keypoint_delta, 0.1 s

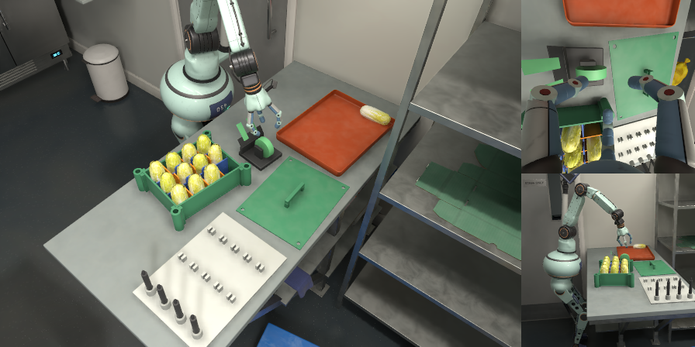R 23 966 1107, 27 96 -8, 26 -16 -95, 66, tips 0 -41 147, 35 21 146, -36 20 147. Base. Camera 1152, 0 74 67, 100 -1 0

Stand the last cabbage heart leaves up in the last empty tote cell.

R545501515510496510504499499t500500500i500500500m500500500 B500500500
